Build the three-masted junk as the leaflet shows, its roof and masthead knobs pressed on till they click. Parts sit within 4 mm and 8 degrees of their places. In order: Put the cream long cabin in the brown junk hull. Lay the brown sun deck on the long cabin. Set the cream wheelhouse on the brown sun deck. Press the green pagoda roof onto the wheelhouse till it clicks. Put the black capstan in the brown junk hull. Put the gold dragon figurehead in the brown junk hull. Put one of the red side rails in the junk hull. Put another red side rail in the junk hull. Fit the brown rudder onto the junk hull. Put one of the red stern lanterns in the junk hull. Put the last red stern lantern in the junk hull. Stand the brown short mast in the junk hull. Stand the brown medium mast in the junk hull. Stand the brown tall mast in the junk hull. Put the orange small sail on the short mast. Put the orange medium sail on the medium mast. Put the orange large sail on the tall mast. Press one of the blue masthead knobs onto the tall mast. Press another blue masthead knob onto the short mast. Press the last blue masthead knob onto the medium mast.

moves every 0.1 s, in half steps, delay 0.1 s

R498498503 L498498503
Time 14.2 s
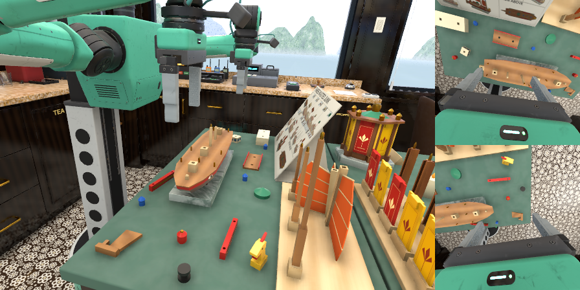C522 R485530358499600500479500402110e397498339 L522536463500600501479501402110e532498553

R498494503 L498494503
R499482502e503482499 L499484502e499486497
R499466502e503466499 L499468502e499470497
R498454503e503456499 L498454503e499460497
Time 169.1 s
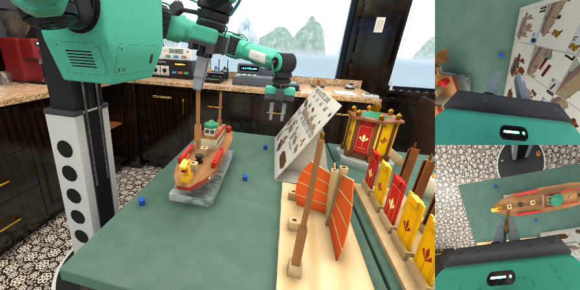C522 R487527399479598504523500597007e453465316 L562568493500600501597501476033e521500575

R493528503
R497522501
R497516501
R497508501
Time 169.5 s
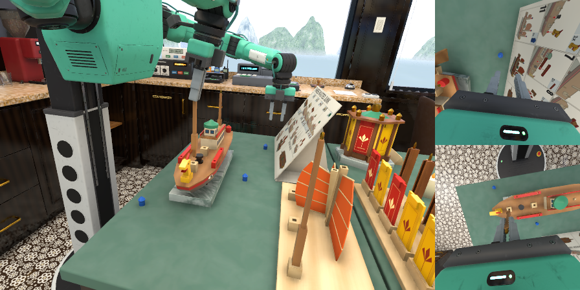C522 R486533400479598505523500597007e454468316 L562568493500600501597501476033e521500575

hold
hold
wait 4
R496504502 Le501496494
R493510503
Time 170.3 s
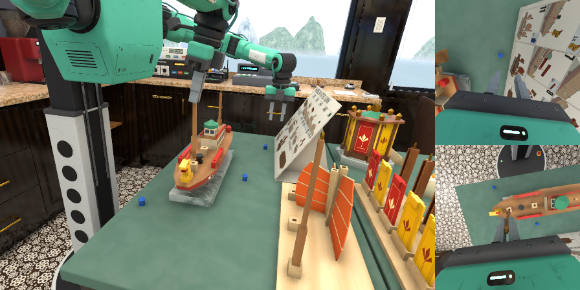C522 R486534400479598505523500597007e454469316 L562568493500600501597501476033e521500575

R492514502500498500500
R494516501
R497514501
R497516501
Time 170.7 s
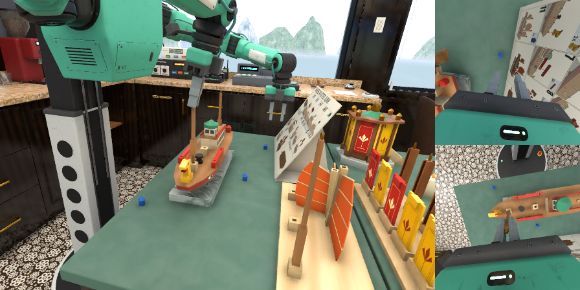C522 R485537400479598505522500598007e454470316 L562568493500600501597501476033e520499575

R497520501
R498524499
R498520499
R497512501
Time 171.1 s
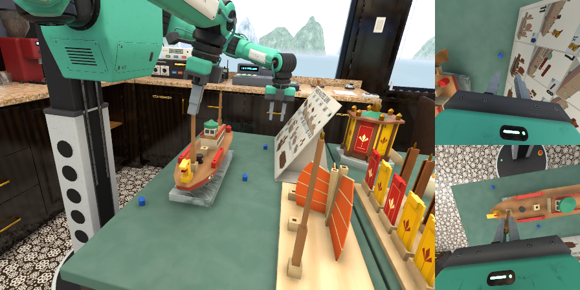C522 R485542400479598505522500598007e455472316 L562568493500600501597501476033e520499575

R497504501
hold
hold
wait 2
R497500501500500500512
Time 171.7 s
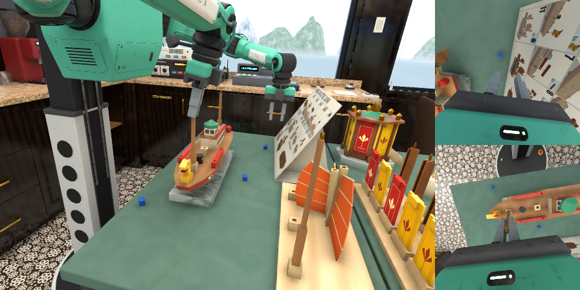C522 R485543400479598505522500598007e455473316 L562568493500600501597501476033e520499575

hold
hold
hold
hold
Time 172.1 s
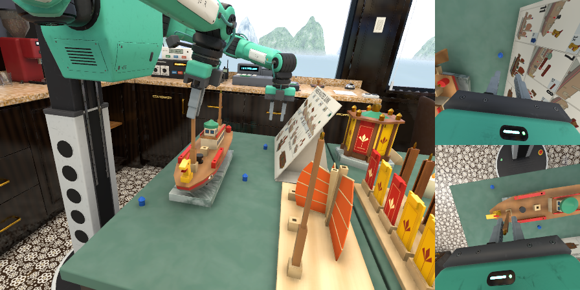C522 R485543400479598505522500598019e455473316 L562568493500600501597501476033e520499575

hold
R498488499
R498472499
R497448501
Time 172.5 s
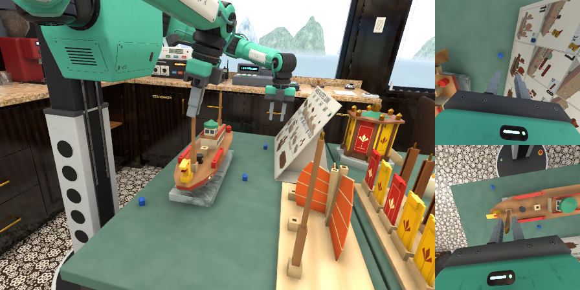C522 R485542400479598505522500598019e455473316 L562568493500600501597501476033e520499575

R497430501e492464497
R499426497e491460499
R505428492501500498515e488466500
R521438473499500497500
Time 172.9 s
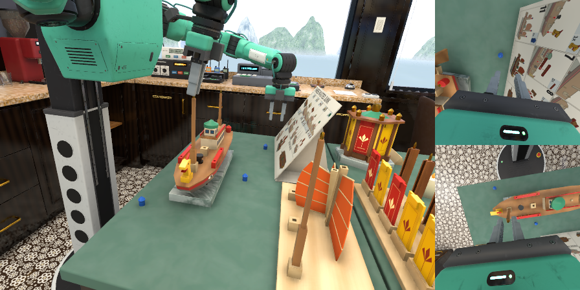C522 R485527400479598505522500597019e453466315 L562568493500600501597501476033e520499575

R540448452499500497500
R556460429499502494500
R570468414498502492500e469496485
R574478407498502492500e476498490
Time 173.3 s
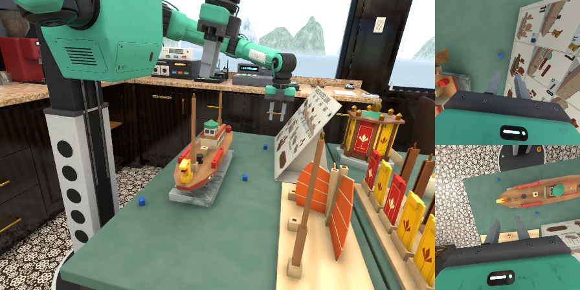C522 R496517388483598505523499597034e447462313 L562568493500600501597501476033e520499575

R577484407496502491500e484502492
R578490405497502489500e490508494
R580494406497502489500e498504499
R579502403495502490500
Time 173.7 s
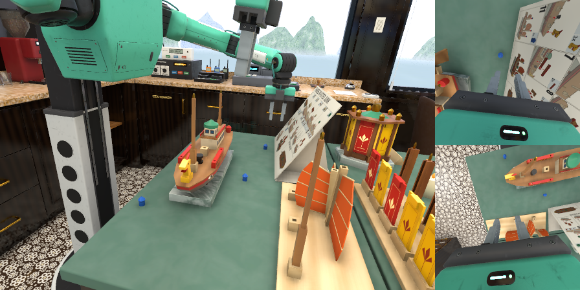C522 R513514367489599504524499597034e443463311 L562568493500600501597501476033e520499575

R578508405495502490500
R578514409496500491500
R573522413496500491500e527510510
R562528428496502491500e527510510
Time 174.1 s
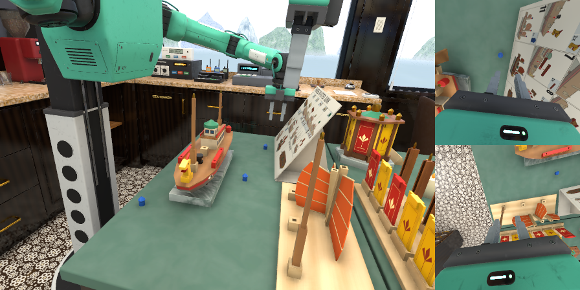C522 R530517347495600502525499597034e444465311 L562568493500600501597501476033e520499575

R547534444e521514508
R527536468498500496500e519516507
R513534487498500496500e510512504
R504526498e508510503
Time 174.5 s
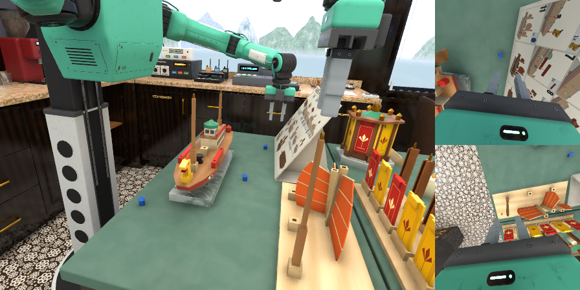C522 R538524336499600501526500597034e448467313 L562568493500600501597501476033e520499575

R499518502
R499508502
hold
hold
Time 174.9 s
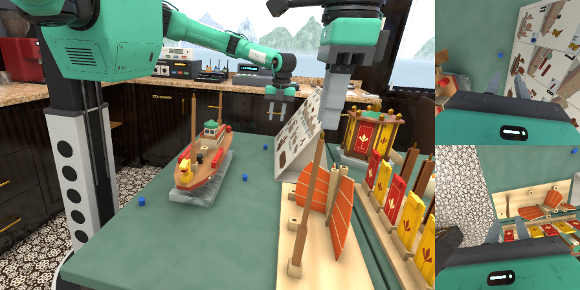C522 R539528336500600500526500597034e448469312 L562568493500600501597501476033e520499575

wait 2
R495508504
R492522505
R493542503
R496556502
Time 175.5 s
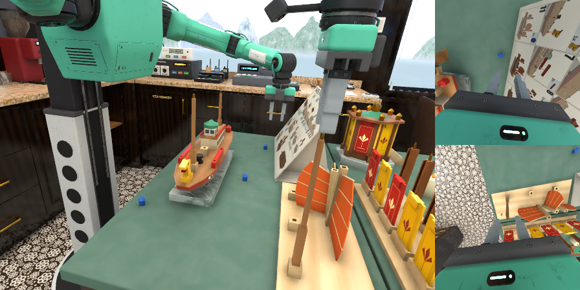C522 R538530336500600500526500597034e448470312 L562568493500600501597501476033e520499575

R499556502
R499546502
R498532503
R497518501
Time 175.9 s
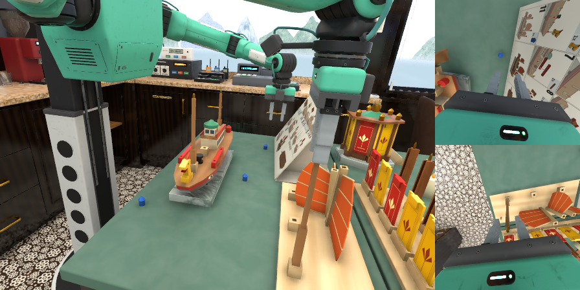C522 R538542337499600500526500597034e448475312 L562568493500600501597501476033e520499575

R497506501
hold
R499498502500500500466
hold
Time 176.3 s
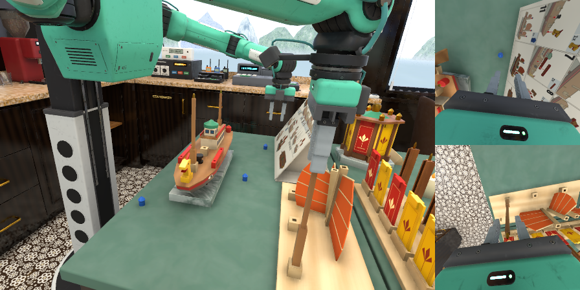C522 R538544337500600500526500597034e448476312 L562568493500600501597501476033e520499575

hold
hold
hold
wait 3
R497486501e505488503
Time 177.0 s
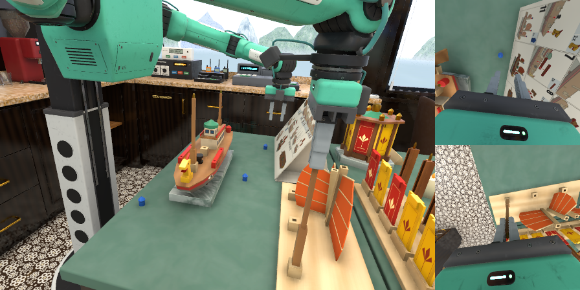C522 R538544337499600500526500597007e449476312 L562568493500600501597501476033e520499575

R497474501
R497462501
R496452502
R494438506
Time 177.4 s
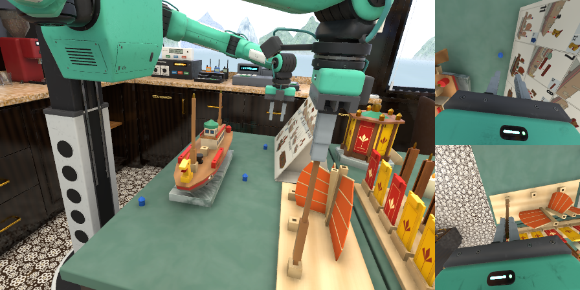C522 R538540336500600500526500597007e448473312 L562568493500600501597501476033e520499575

R492426514
R481422535
R467426560e496466502
R455434583
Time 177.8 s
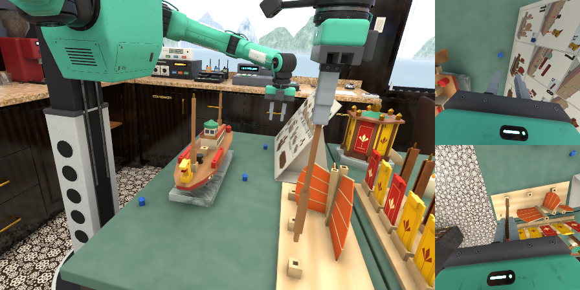C522 R536525340500600500526500597007e447468312 L562568493500600501597501476033e520499575

R450442596
R445454603502498501500
R444462604
R442468608500498500500e519476514
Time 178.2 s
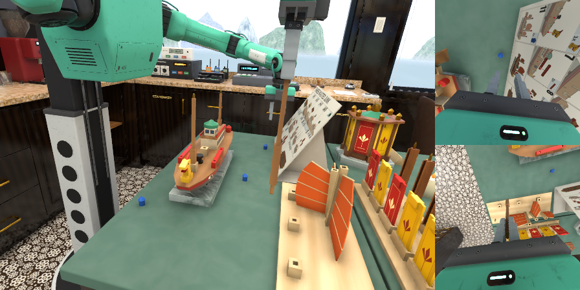C522 R527513359500600500526500597007e446463312 L562568493500600501597501476033e520499575

R443472610e526472519
R443474610502498501500e533474523
R443478610e540476527
R442484612502498501500e547476534
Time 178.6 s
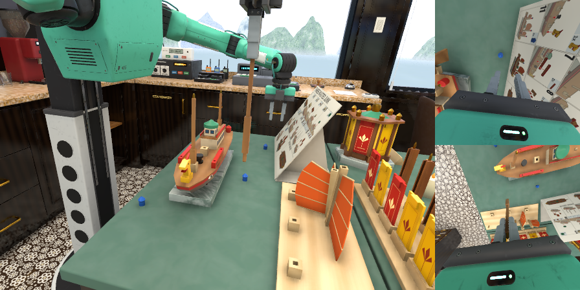C522 R515507382500600500524500597007e450457315 L562568493500600501597501476033e520499575

R440490611e553474543
R440496611e555476544
R443500610502498501500e562476553
R446508601e561480557
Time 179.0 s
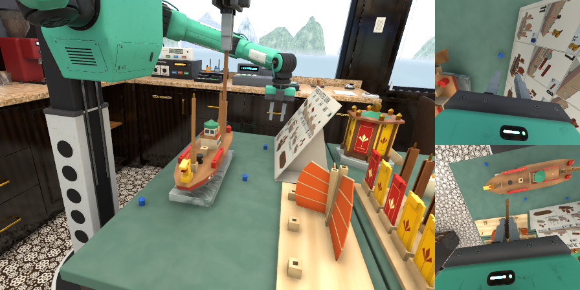C522 R503504406500600500524500597007e460451323 L562568493500600501597501476033e520499575

R454516589
R464526565
R475534543
R487536520
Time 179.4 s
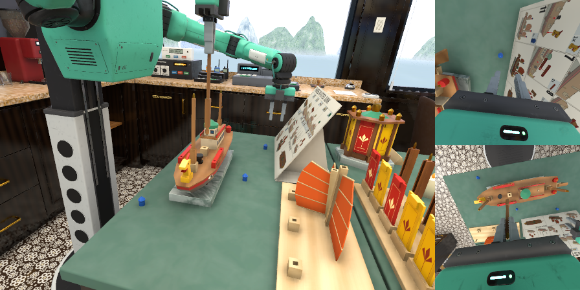C522 R493508425500600500523500597007e472448334 L562568494500600501597501476033e520499575

R495532504
R497524498
R497516498
R497508501
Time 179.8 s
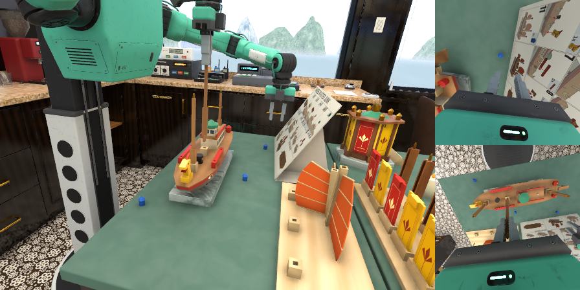C522 R492515427499600501523500597007e475451336 L562568493500600501597501476033e520499575

hold
hold
hold
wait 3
R497504498498500499500
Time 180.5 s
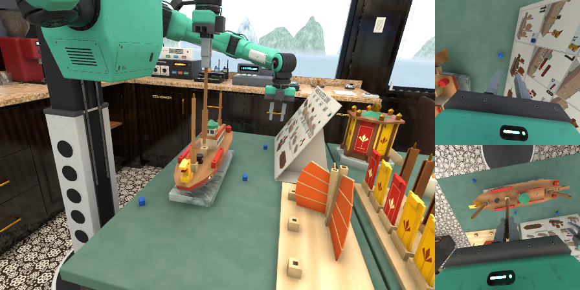C522 R492516427499600501523499597007e475452336 L562568493500600501597501476033e520499575

R497510498
R497514498
R498514499e503506502
R498516499e503506502
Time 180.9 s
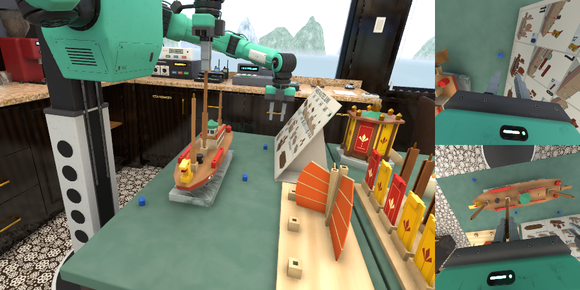C522 R492518427500600500523500597007e476453336 L562568493500600501597501476033e520499575

R497516501e503508499
R496522500
R497524498
R498518499
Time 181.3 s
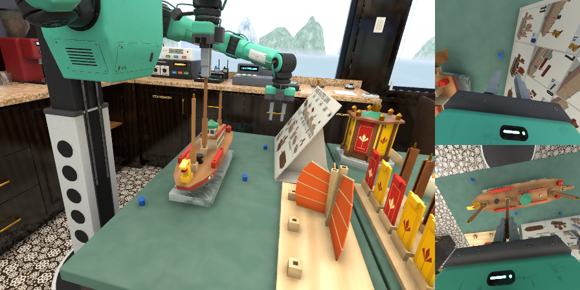C522 R492523427500600500523500597007e476454337 L562568493500600501597501476033e520500575

R498512499
hold
hold
hold
hold
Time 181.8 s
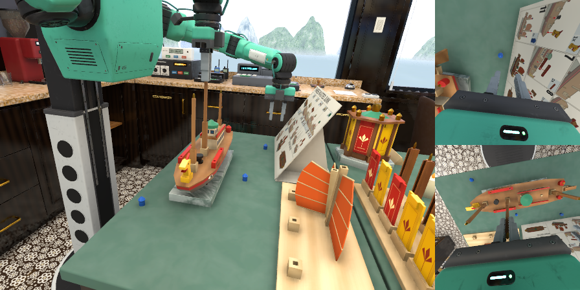C522 R492525427500600500523500597007e477456337 L562568493500600501597501476033e520499575

hold
R497502498498500499512
hold
hold
R497498501
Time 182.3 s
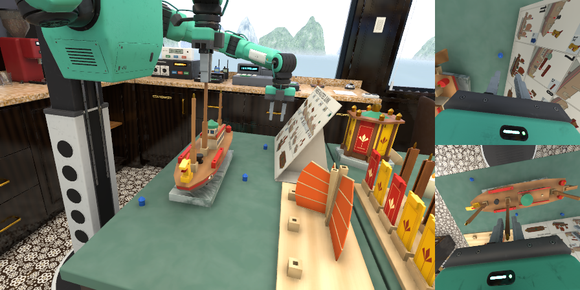C522 R492525427500600499523501597019e477456337 L562568493500600501597501476033e520500575

hold
hold
hold
hold
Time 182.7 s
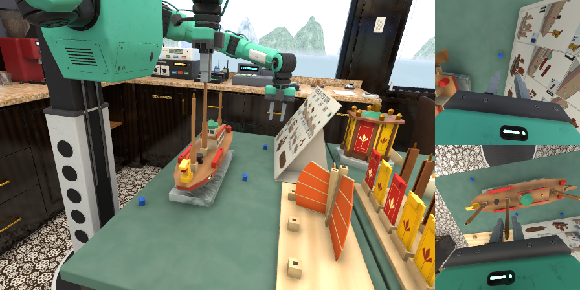C522 R492525427500600499523501597019e477456337 L562568493500600501597501476033e520499575

hold
hold
hold
hold
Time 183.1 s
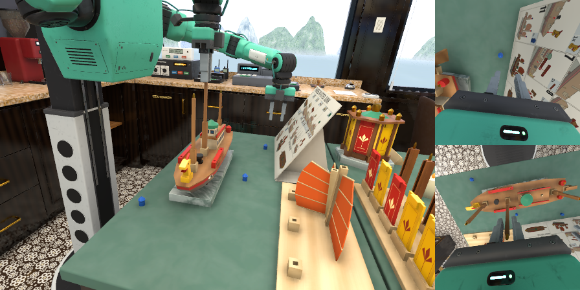C522 R492525427500600499523501597019e477456337 L562568493500600501597501476033e520499575

R497488498
R497474498
R497450501
R497432501
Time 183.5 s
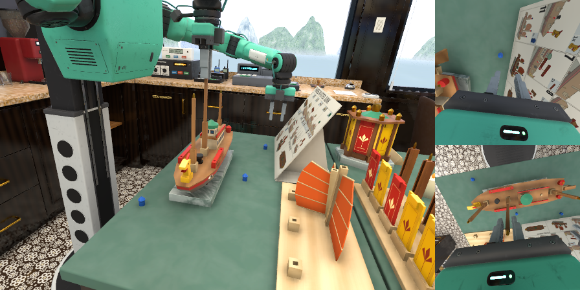C522 R492522427500600499523501597019e477455337 L562568493500600501597501476033e520499575

R498430499e485464498
R505440496502504501522e483468497
R525458490500510500500
R547478482500516500500
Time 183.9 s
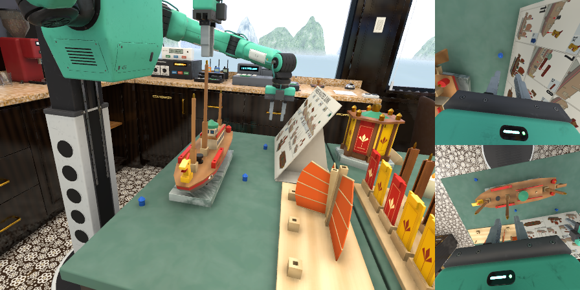C522 R493508427500600500525500597039e473447336 L562568494500600501597501476033e520499575

R572498475501524498500
R594514467501532498500e505518496
R603526463500540500500e513518506
R606534462498544499500e518522509
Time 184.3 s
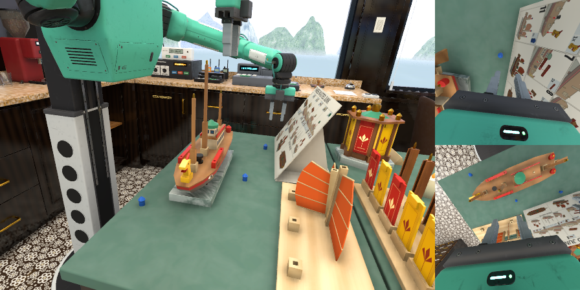C522 R511509421500600500544500590041e473449335 L562568493500600501597501476033e520499575

R605542464499548497500e521528511
R605546464499552497500e525530516
R602552465499554497500e530530524
R599556465499554497500e532532527
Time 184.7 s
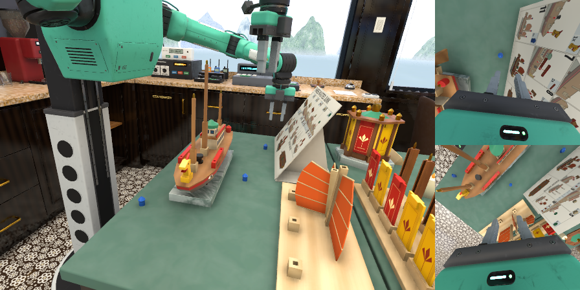C522 R534518413500600499573501568041e477454338 L562568493500600501597501476033e520499575

R597560466499554497500e535536531
R597564466499554497500e537542535
R593570468499554497500e540546542
R588576468498554499500e538552545
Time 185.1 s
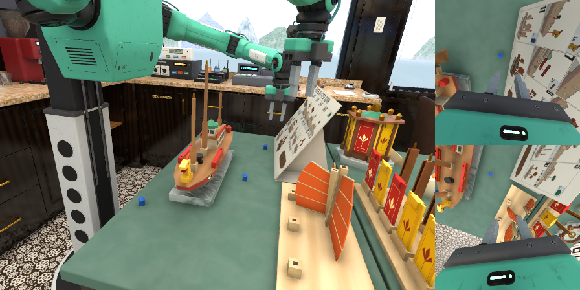C522 R555532405500600499594501534041e484461344 L562568493500600501597501476033e520499575

R584580472498552499500e538554552
R578586473499548497500e537562554
R567592476499544497500e537564558
R555594480499540497500
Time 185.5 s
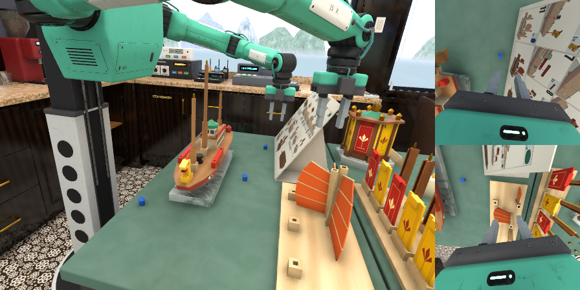C522 R573550399499600498600501498041e492472354 L562568494500600501597501476033e520499575

R538586488499532497500
R523574493499524497500
R509556496499516497500
R501540498499508497500
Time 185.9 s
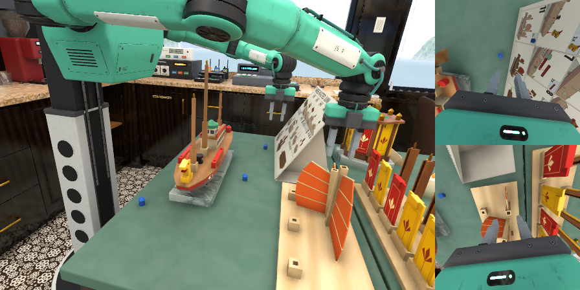C522 R581568396499600498597501476041e497485363 L562568494500600501597501476033e520500575

R498526499498504499500
R496518500
R497506501
hold
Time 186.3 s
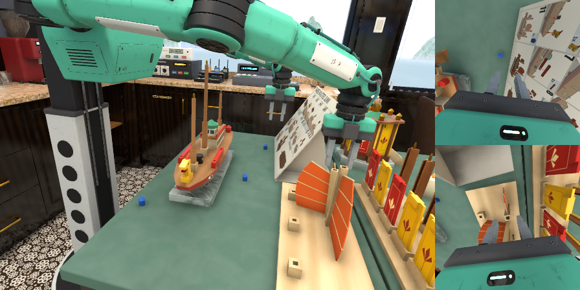C522 R581573396499600497596500473041e498489366 L562568494500600501597501476033e520500575

hold
R497498498
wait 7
R497506498503500499500
R497516498
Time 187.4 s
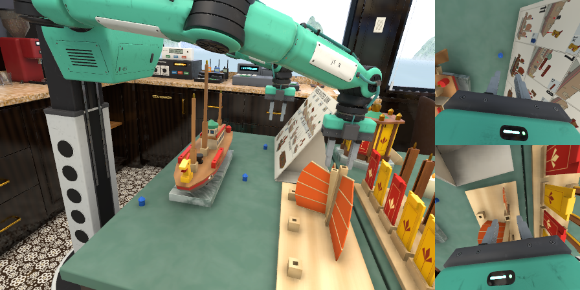C522 R581573396499600497596500474041e498489366 L562568494500600501597501476033e520500575

R495530497e502520515
R497540498e502524523
R498540499501500498500
R496534500
